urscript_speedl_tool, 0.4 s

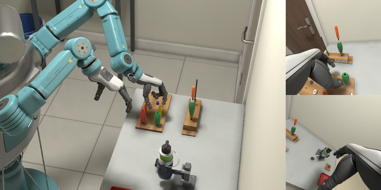R -90 1048 1155, 0 100 0, 91 0 -40, 96, tips 15 -12 123, 21 106 124, 4 106 125. L 65 1267 1391, 19 90 -39, -90 0 -43, 28, tips 15 -17 125, 15 -76 126, 6 -44 75. Camera 1374, 1 66 75, 100 -1 0

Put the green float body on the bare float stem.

speedl(in_tool([0.000, 0.000, 0.000, 0.00, 0.00, 0.00]), a=5) # right
rq_move(0) # right
set_thumb([0.000, 0.000, 0.000]) # right
set_index([0.000, 0.000, 0.000]) # right
set_middle([0.000, 0.000, 0.000]) # right
speedl(in_tool([0.005, 0.017, 0.010, 0.00, 0.00, -0.01]), a=5) # left
rq_move(182) # left
set_thumb([0.000, 0.000, 0.000]) # left
set_index([0.000, 0.000, 0.000]) # left
set_middle([0.000, 0.000, 0.000]) # left
